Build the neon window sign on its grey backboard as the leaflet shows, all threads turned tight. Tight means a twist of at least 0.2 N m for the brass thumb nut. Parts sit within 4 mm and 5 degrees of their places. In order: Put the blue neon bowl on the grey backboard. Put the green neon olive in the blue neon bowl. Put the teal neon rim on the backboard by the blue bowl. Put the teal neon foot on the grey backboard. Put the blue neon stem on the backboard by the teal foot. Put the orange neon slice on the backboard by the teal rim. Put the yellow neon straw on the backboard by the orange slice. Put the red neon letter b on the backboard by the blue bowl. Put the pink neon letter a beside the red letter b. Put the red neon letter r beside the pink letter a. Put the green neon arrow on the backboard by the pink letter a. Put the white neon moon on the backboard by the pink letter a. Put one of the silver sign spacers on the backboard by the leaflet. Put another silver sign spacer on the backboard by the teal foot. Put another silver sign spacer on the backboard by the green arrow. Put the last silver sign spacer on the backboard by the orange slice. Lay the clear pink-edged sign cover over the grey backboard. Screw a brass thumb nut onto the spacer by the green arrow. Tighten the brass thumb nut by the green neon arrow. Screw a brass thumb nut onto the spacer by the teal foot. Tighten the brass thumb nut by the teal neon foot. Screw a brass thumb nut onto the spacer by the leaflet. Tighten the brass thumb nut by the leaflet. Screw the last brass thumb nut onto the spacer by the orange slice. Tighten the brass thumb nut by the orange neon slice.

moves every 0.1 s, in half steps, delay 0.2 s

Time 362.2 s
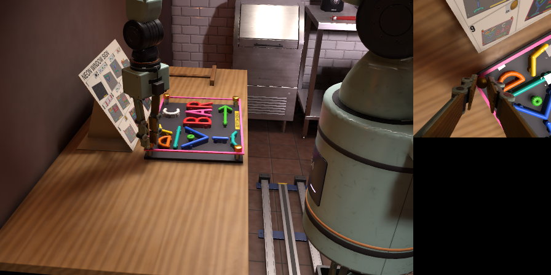C528 R457657532500600500571500570025e475456519

R499500502500584500500
R499500502500582500500
R499500502502582501500
R499500502502582501500
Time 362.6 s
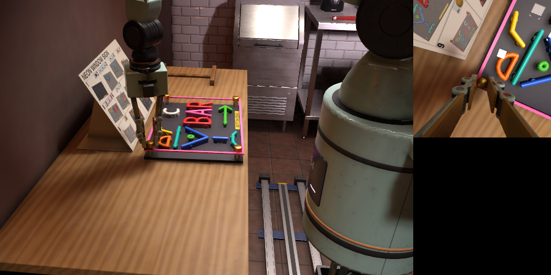C528 R457657532500600500600500509025e475456519

R499500502499582502500
R499500502499584502500
R500500503503584500500
R500500503502582501500
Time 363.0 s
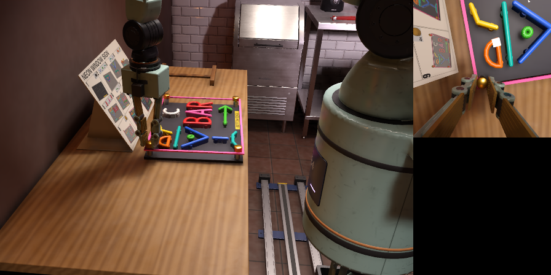C528 R457657532500600500591500458025e475456519

R500500500500586503500
R500500500499586502500
R500500503501582498500
R502500501500582500500
